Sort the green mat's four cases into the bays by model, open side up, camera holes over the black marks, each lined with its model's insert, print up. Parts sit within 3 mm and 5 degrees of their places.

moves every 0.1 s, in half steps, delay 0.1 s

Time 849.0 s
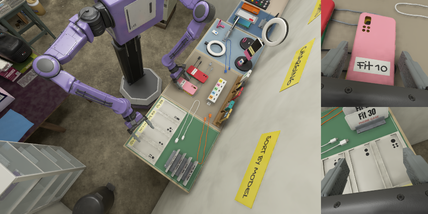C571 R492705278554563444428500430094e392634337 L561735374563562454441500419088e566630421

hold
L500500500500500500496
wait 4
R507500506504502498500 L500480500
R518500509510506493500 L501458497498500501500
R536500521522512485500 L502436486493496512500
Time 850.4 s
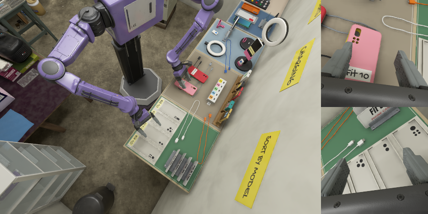C571 R505705286559567455422534448094e400634333 L562721365549571449451474417074e577622433

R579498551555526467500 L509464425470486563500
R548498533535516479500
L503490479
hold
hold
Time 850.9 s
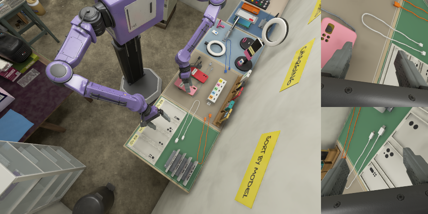C571 R515705293564568464423555468094e405635331 L563717356533575442466452419074e584625442

hold
hold
L498502510501502497503
L494502520505502491510
L486504540509506481500
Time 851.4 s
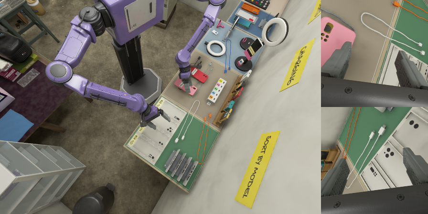C571 R515705293564568464423555468094e405635331 L563717356533574442466452419084e585626442

L480506556514508469508
L473508574521512455500
L469508585525514444500
L471506584527514439500
L474504576526514442500
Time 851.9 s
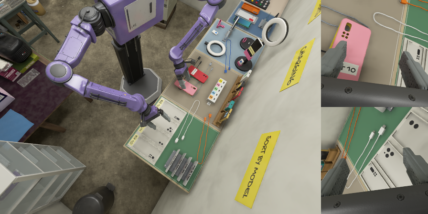C571 R515705293564568464423555468094e405635331 L558718369548571448450473418092e578620434

L480506560525510449500
L484510545520508458500
L489514529515504471500
L493516519509502481500
hold
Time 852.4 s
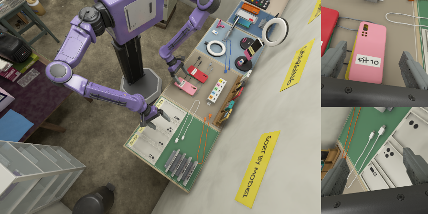C571 R515705293564568464423555468094e405635331 L555720377562563453442497419092e567618424

hold
hold
hold
L508518494e498510496
L516536488500500500496e500524496
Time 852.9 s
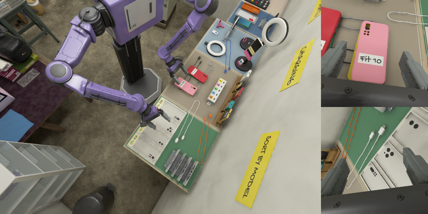C571 R515705293564568464423555468094e405635331 L554721378564561454442500419092e565619422

L528560480e502544495
L533574476e502558495
L532572478
L523560483
L514538491
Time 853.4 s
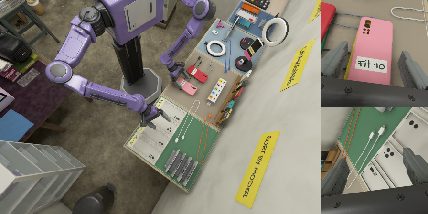C571 R515705293564568464423555468094e405635331 L559732374564561454442500419088e565627421

hold
hold
L500502500
hold
L500500500500500500486
hold
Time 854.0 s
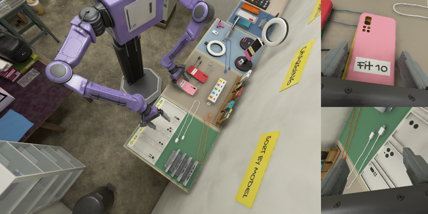C571 R515705293564568464423555468094e405635331 L560735373564561454442500419088e565631420

hold
hold
hold
L500500500500500500496
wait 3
R506500504502502499500 L500482500
R512500507505502496500 L500462500499500503500
R524500518512506492500 L502442490494498511500
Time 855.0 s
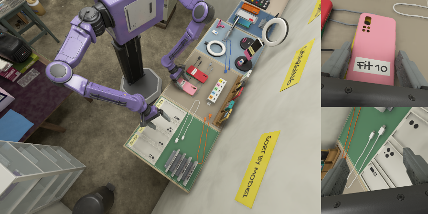C571 R515705293564568464423556468094e405635331 L560734373564561454442500419077e565631420

R535500528518508487500 L505432478489496523500
R550502541528512480500 L509432458481492540500
R563504550536516474500 L512436441473488557500
R572506559545520468500 L515444429468486568500
R576504564549522464500 L516450422463486572500e583510598
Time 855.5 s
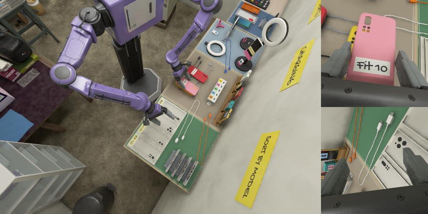C571 R523706299569566470428567483094e408637330 L561723367553569450447481417077e574623428

R574504565553522462500 L517458419462486575500e574530596
R573506565553522462500 L516460417462486575500
R569506563555522461500 L516464417463484577500
R566508562555522461500 L516466417461484578500
R564508556551522463500 L519470418461484578500
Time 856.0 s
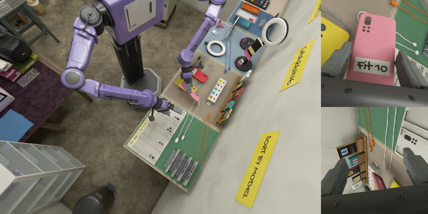C571 R536707311580557480445582517094e414646330 L564715352524574437474442423077e587627445

R559508550547520465500 L518472421462484575500
R555508543541518470500 L518474425464486570500
R549510534536514472500 L515476433468488564500e502568523
R545510525528512480500 L514480445474490552500e498564519
R540512519521508484500 L511486457478492543500e495558513
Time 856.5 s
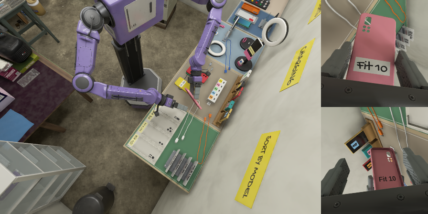C571 R547709320588545485466582547094e418660334 L568710338500562422512422438077e590639454

R532508512 L508490470486494531500e494548511
R523508507506502495500 L506494480490496520500e494534507
Le496520502
R507502501
R503500501
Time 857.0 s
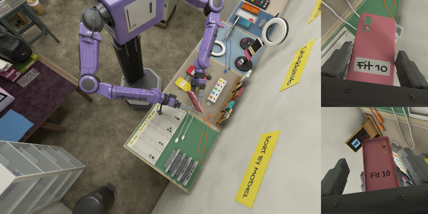C571 R552710322590541486472579554094e422666336 L569708333492555417527421446077e589647456

hold
hold
R520504504
R540508510500500500495
R565514516
R580518520500502500500
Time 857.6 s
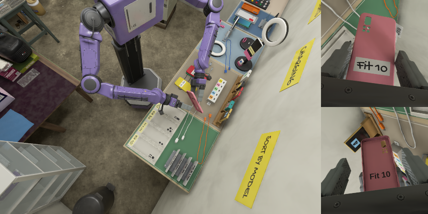C571 R555711323590541486472580554089e424667337 L569708333492554416527421446077e589648455

R577516519
R563512517
R540506510
hold
hold
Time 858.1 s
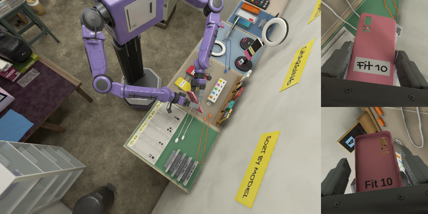C571 R568713326590541486472579554089e437672340 L569709333492554416527421446077e589648455

hold
hold
R501500502500500500486
hold
hold
R498498501500500500496
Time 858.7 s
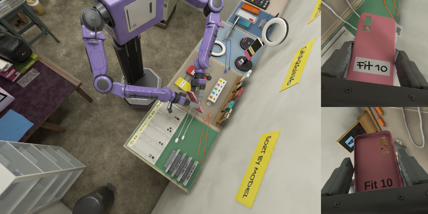C571 R568713326590541485472580554077e437672340 L569708333492554416527421446077e589648455

hold
hold
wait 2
L500500500500498500512
hold
R500500500
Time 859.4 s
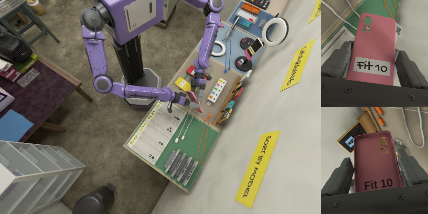C571 R568713326590541485472580554077e437672340 L569708333492554416528421446089e589648456

hold
R493502494 L505496506
R477504484 L513490518
R459506475491494504500 L524488537501502497500
R447508472475486512500 L533488557504504489500
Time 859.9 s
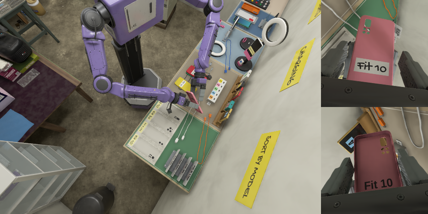C571 R567714325590542485472579554077e436672340 L570708334493554416528421446089e589648456

R444508475458478520500 L537496575510506475500
R445510482443472529500 L538506590518508458500
R450510488434468533500 L531516600523512445500
R454510491428466536500 L527522604527514434500
R455512494428464536500 L520524608530516431503
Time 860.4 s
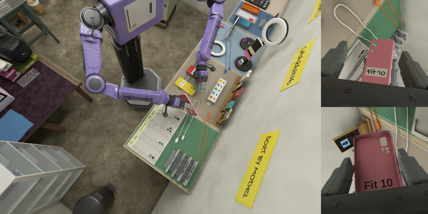C571 R557715321586549485455586523077e431663334 L576708349501562421509422438089e593642466

R459512497429464538500 L516522610532516427500
R460514499427464538500 L514520610534516427500e507454523
R463514502427464538500 L511518614534516427500e505452515
R463516502427464537500 L510516617534516427500
R463518502427464537500 L508514620534518427500
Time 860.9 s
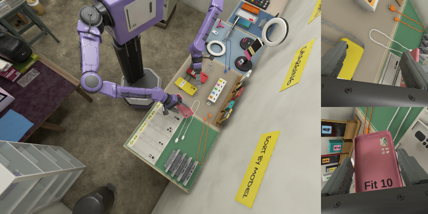C571 R549718320577559478437572472077e430652330 L579712369524572434470441425092e595634473

R461520503428464536500e511464490 L507512623535516428500
R461524503428464536500 L504510622534516431500
R461528503430466535500 L504512617532514436500
R464532504434468533500 L502514607529512444500
R469538504443472529500 L501520592524510453500
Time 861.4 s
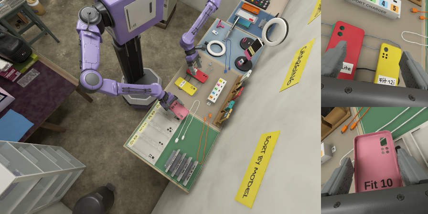C571 R542723320569563465437530429077e432645328 L579715393550568447442481421092e595627473

R475548503454476524500 L500526575521508464500
R481552502467484515500 L501530555514506474500
R490552502 L501530535510504484500
R496540502491496504500 L500526520
R498526501
